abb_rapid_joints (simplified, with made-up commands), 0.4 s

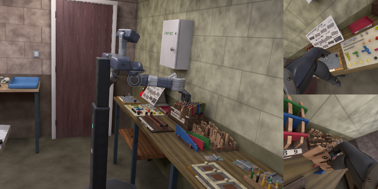R joints 27 89 -91 94 53 -115 100, 504 -196 219, -13 -23 -96, 70 -71 7, 0, tips 15 40 124, 24 55 126, 6 55 125, -10 43 56, -22 41 51. L joints 107 60 -29 91 66 -109 -28, 221 610 288, -1 0 -100, -97 -26 1, 96, tips 15 12 123, 21 -106 124, 4 -106 125, -13 -107 122, -28 -104 102. Torso joints 666. Base. Camera -467 -1918 710, 33 92 -22, 95 -32 7
T_ROB_R: MoveAbsJ [26.7,88.9,-90.7,93.5,52.8,-115.5,99.7], v10, fine, tool0;
T_ROB_R: g_MoveTo 0.5;
T_ROB_R: Set_thumb [15.3,39.6,124.1];
T_ROB_R: Set_index [23.7,55.0,125.6];
T_ROB_R: Set_middle [6.4,55.1,125.5];
T_ROB_R: Set_ring [-10.3,43.0,56.2];
T_ROB_R: Set_little [-21.8,41.4,50.8];
T_ROB_L: MoveAbsJ [106.7,59.9,-29.1,90.9,66.1,-109.2,-27.8], v10, fine, tool0;
T_ROB_L: g_MoveTo 96.0;
T_ROB_L: Set_thumb [15.1,12.1,123.1];
T_ROB_L: Set_index [21.1,-105.7,124.2];
T_ROB_L: Set_middle [4.0,-106.2,125.3];
T_ROB_L: Set_ring [-12.5,-106.9,121.5];
T_ROB_L: Set_little [-28.1,-104.4,102.2];
Set_torso [666.4];
Set_base [0.0,0.0,0.0];

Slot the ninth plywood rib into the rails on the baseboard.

T_ROB_R: MoveAbsJ [18.4,97.7,-102.6,93.5,78.1,-115.7,130.1], v200, fine, tool0;
T_ROB_R: g_MoveTo 0.0;
T_ROB_R: Set_thumb [16.4,53.9,119.0];
T_ROB_R: Set_index [22.0,47.4,122.6];
T_ROB_R: Set_middle [5.8,48.8,122.3];
T_ROB_R: Set_ring [-10.4,43.3,56.1];
T_ROB_R: Set_little [-21.5,41.4,50.7];
T_ROB_L: MoveAbsJ [106.7,59.5,-29.2,91.1,65.9,-109.1,-28.0], v10, fine, tool0;
Set_torso [669.9];
Set_base [-0.2,-0.1,0.0];
